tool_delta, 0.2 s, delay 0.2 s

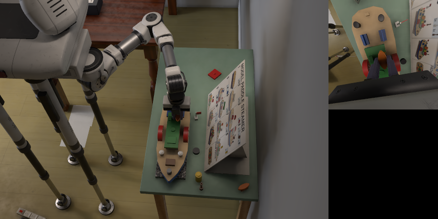R -38 1396 960, 0 100 0, 99 0 -10, 21. Base. Camera 1528, -6 81 58, 100 7 0

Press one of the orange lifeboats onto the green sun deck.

R500501510500500500490 B500500500
